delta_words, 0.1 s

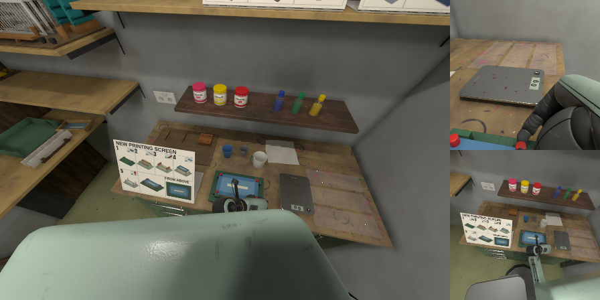R 157 740 279, 17 82 55, 95 1 -30, 3, tips 20 41 149, 22 72 150, 8 54 75, -13 52 67. Base. Head 86 52. Camera 811, 0 78 62, 100 0 0

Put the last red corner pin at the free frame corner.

R down 1 open 1t500498500i499502500m500500500r500500500 B500500500 E499500
